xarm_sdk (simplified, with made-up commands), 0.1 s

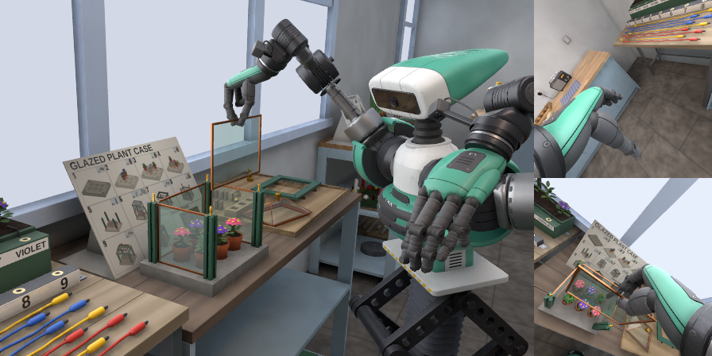R 490 -95 377, 3 -4 -100, 78 -63 5, 0, tips 14 40 124, 24 54 125, 5 53 125, -10 43 56, -22 42 51. L 299 485 301, 0 1 -100, -91 -42 0, 96, tips 15 12 123, 21 -106 124, 4 -106 125, -13 -107 122, -28 -104 102. Base. Camera 648 1028 550, -20 -94 -26, -98 19 5
right.set_servo_cartesian([489.7, -94.9, 376.9, 177.1, 0.5, 51.1])
right.set_gripper_position(0)
right.move_thumb(14.3, 40.2, 124.1)
right.move_index(23.5, 53.9, 125.1)
right.move_middle(4.9, 53.0, 125.0)
right.move_ring(-10.3, 42.7, 56.1)
right.move_little(-22.0, 42.1, 50.9)
left.set_servo_cartesian([299.5, 485.2, 301.3, -179.9, 0.4, -65.2])
left.set_gripper_position(850)
left.move_thumb(15.1, 12.0, 123.1)
left.move_index(21.1, -105.7, 124.2)
left.move_middle(4.0, -106.2, 125.3)
left.move_ring(-12.5, -106.9, 121.5)
left.move_little(-28.1, -104.4, 102.2)
base.move(0.0, 0.0, 0.0)

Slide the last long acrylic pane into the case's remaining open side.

right.set_servo_cartesian([491.7, -72.8, 369.6, 177.1, 0.2, 51.2])
right.move_thumb(15.9, 60.0, 116.1)
right.move_index(21.6, 44.8, 121.1)
right.move_middle(5.4, 42.3, 119.3)
right.move_ring(-10.6, 42.3, 56.0)
right.move_little(-21.4, 41.2, 51.4)
left.set_servo_cartesian([299.5, 484.5, 301.7, -179.9, 0.4, -65.2])
